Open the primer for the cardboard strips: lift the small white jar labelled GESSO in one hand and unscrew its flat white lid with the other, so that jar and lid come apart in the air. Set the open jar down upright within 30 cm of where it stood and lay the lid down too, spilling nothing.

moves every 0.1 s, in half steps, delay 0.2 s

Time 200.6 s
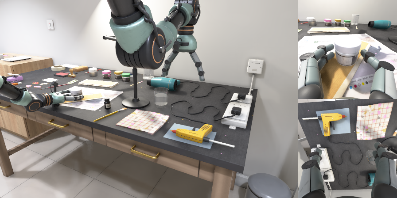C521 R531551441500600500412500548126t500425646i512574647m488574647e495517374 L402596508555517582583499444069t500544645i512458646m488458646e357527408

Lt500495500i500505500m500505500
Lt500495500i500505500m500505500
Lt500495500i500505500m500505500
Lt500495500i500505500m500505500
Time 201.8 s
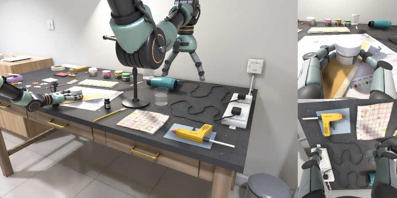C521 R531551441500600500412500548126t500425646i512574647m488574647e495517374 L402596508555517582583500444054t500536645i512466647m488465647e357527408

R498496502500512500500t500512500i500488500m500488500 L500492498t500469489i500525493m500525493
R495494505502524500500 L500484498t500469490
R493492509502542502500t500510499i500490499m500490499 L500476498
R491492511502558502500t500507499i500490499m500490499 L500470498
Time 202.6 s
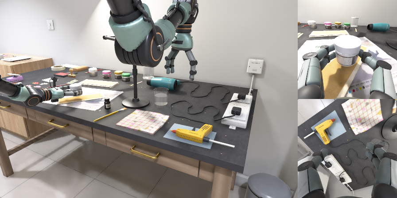C521 R529550444499600501445498583094t500442645i512553646m488553646e494516377 L402589508556517581582500443051t500534645i512466646m488466646e352527403

R486498512500580504500t500508500i500497500m500497500 L531472490500534502500
R486498512498580504500t500500501i500496500m500496500 L536480486500538502500
R486498512498580504500t500509501i500488500m500488500 L538486482500542502500
R486498512498580504500t500503500i500499500m500499500 L541490479500544502500
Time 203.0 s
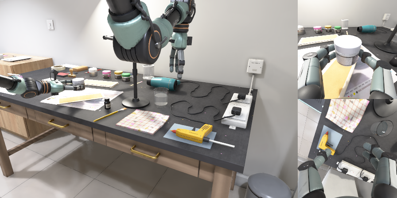C521 R526550448497600501499498600079t500451646i512547646m488547646e493515379 L408582506570518569570501429051t500534645i512466646m488466646e347526403

R487496510498578504500t500501499i500499500m500499500 L543490475500544504500
R487496508495578505500t500499499i500505500m500505500 L546490473500544504500
R485496508495578505500 L546492471500544504500
R485494510493580505500t500501500 L550492472500544504500
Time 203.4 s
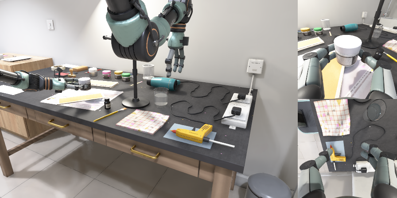C521 R524549451495600502553501585072t500453646i512542647m488542647e492514382 L417580501588519544545502411051t500534645i512466646m488466646e348525410

R485494510494580503500 L554490468498544504500
R485492510494578503500 L556490466497544506500
R485492508493578505500 L561490463497544506500
R485492508491578505500 L565488460497544506500
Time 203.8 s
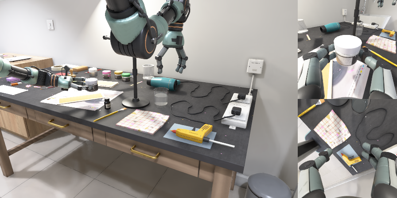C521 R520549453492600501590507542074t500454645i512545647m488545647e491513384 L428579495596522515515501401051t500534645i512466646m488466646e354524419

R485494506491578505500 L572488456497544506500
R485492508492580503500 L580488453497544508500
R485494506492578503500 L585488450497540508500
R483496506489578505500 L589488448497536508500
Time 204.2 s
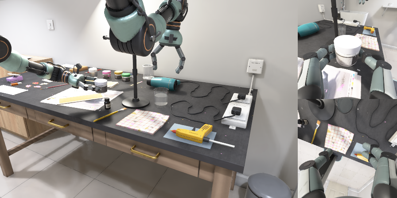C521 R517548455489599500599511487074t500454646i512545647m488545647e490511386 L442577486595526484484499401051t500534645i512466646m488466646e365522428

R483500504489578505500 L589490450497528508500
R483504504487578505500 L588490452497522508500
R481510504487578505500 L588492452497518508500
R481514504487578507500 L588494454499512508500
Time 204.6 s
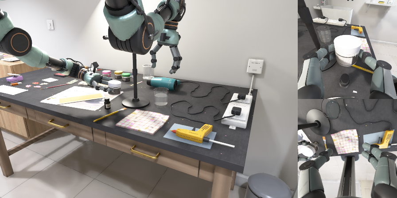C521 R514547457486599499576510435074t500454646i512545647m488545647e489510388 L460576475587530462461495408051t500534645i512466646m488466646e381518434

R480522502487578507500 L590496456499506506500
R482528500487578507500 L590496458501502506500
R480534496489572507500 L585496464501498506500
R483538494489564505500 L581498465502494504500
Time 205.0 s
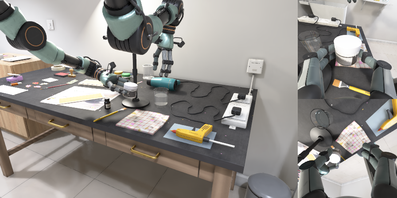C521 R510551458481598499529505404074t500454646i512545647m488545647e488510388 L479576466582534454454492411051t500534645i512466646m488466646e394515434

R485532494491548505500 L566498474502490502500
R486526496494534503500 L555498478504490502500
R493514495496518502500 L540498485504492502500
L528498487502494502500
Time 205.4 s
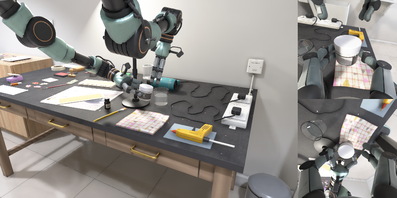C521 R506559458477597500488498401074t500454646i512545647m488545647e486512386 L495576460583537459459492409051t500534645i512466646m488466646e404512432

L513498493
hold
hold
hold
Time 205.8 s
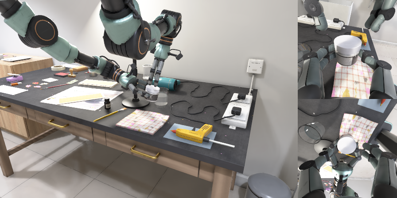C521 R506560457477597500483496402074t500454646i512545647m488545647e486513385 L500576458584538462462492408051t500534645i512466646m488466646e407511429

hold
hold
R498496498 L496496498
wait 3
R496506498t500503500i500498500m500498500
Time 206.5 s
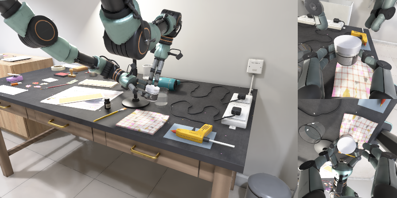C521 R506560457477597500483496402074t500454646i512545647m488545647e486513385 L500576459584538462462492408051t500534645i512466646m488466646e407512429

R492514499502500498500t500506500i500495500m500495500
R488526501502502496500t500502500i500498500m500498500
R488530503t500502500i500497500m500497500
R490528499500500498500t500503500i500497500m500497500 L496496498
R494520499
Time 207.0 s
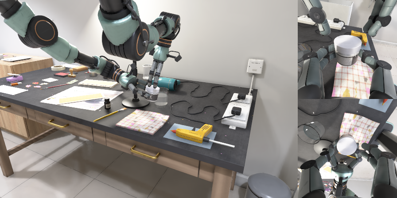C521 R505563458478598501483498402067t500458646i512542647m488542647e485513384 L500576459584538462462492408051t500534645i512466646m488466646e407512429

R496510498t500505500i500495500m500495500
R498502498t500505500i500495500m500495500
Rt500505500i500495500m500495500
Rt500505500i500495500m500495500
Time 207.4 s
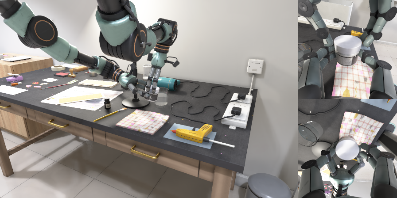C521 R504568458479598501482498402062t500460646i512539647m488539647e484514384 L500576459584538462462492408051t500534645i512466646m488466646e407512429

Rt500499500i500495500m500495500
Rt500499500i500499500m500495500
Rt500512498i500493499m500493499
Rt500525494i500485497m500485497
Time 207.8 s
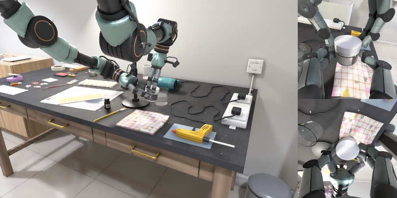C521 R503568458479598502483498402055t500462646i512534647m488534647e484514384 L500576459584538462462492408051t500534645i512466646m488466646e407512429

Rt500534489i500477494m500478494
R498498498500498500500m500477494
R498498498502488500500t500532489i500476493m500475493
R498498498506474499500
R498498498508460499500
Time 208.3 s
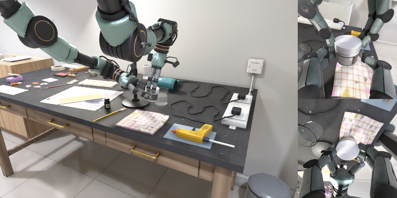C521 R504568458479598502483498402050t500466645i512533647m488533647e484514384 L500576459584538462462492408051t500534645i512466646m488466646e407512429

R498498498510452499500
R498496498512442499500
R498496498514430500500 L497494496500504500500i500522495m500522495
R498496498518414498500 L497494494
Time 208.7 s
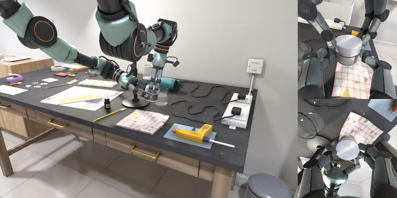C521 R504568458479598501507503400050t500466645i512533646m488533647e484514384 L500576459585538463463492407050t500535645i512468645m488468645e407512428

R502496500522400499500i500473493m500479494
R498494502524390499500
R493492505526382501500t500528490i500470492m500478494 Lt500473490i500523494
R489492505528382501500 L503496488498504500500t500480493
